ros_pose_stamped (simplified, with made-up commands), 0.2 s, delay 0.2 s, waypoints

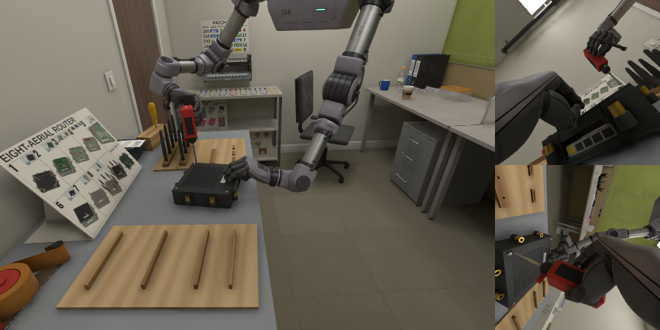R 411 -254 1080, 64 62 -46, -72 69 -6, 36, tips 14 14 124, 22 65 125, 5 64 125, -12 63 122, -31 61 109. L 438 -82 930, 53 -76 -38, -22 31 -93, 0, tips 16 -51 114, 21 -58 127, 5 -50 125, -11 -51 122, -29 -52 109. Base. Camera 1012 408 1366, -72 -51 -47, -57 82 -3
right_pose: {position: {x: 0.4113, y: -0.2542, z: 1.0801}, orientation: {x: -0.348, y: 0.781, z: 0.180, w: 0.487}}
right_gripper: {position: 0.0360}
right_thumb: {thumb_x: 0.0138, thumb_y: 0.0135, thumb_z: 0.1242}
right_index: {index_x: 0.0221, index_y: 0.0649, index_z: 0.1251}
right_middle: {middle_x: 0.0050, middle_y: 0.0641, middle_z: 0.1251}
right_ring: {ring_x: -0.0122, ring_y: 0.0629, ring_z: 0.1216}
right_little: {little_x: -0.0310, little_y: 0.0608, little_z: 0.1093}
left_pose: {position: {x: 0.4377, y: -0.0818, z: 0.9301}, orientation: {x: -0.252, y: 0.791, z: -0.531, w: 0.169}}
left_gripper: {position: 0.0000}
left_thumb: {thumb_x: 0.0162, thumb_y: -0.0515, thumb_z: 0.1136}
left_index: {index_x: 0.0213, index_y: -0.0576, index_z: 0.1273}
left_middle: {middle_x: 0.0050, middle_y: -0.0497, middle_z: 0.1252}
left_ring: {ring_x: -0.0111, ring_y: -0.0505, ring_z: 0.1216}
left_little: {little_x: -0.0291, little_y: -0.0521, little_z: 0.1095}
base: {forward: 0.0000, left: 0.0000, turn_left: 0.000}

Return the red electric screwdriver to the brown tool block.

right_pose: {position: {x: 0.4117, y: -0.2555, z: 1.0761}, orientation: {x: -0.351, y: 0.780, z: 0.178, w: 0.487}}
right_gripper: {position: 0.0216}
right_thumb: {thumb_x: 0.0148, thumb_y: 0.0535, thumb_z: 0.1122}
right_index: {index_x: 0.0201, index_y: 0.0455, index_z: 0.1176}
right_middle: {middle_x: 0.0050, middle_y: 0.0533, middle_z: 0.1213}
right_ring: {ring_x: -0.0122, ring_y: 0.0589, ring_z: 0.1204}
right_little: {little_x: -0.0289, little_y: 0.0586, little_z: 0.1084}
left_pose: {position: {x: 0.4336, y: -0.0812, z: 0.9296}, orientation: {x: -0.251, y: 0.792, z: -0.531, w: 0.170}}
left_thumb: {thumb_x: 0.0133, thumb_y: -0.0372, thumb_z: 0.1195}
left_index: {index_x: 0.0213, index_y: -0.0551, index_z: 0.1264}
left_middle: {middle_x: 0.0050, middle_y: -0.0496, middle_z: 0.1242}
left_ring: {ring_x: -0.0116, ring_y: -0.0512, ring_z: 0.1216}
left_little: {little_x: -0.0291, little_y: -0.0519, little_z: 0.1095}
base: {forward: 0.0004, left: 0.0001, turn_left: 0.000}
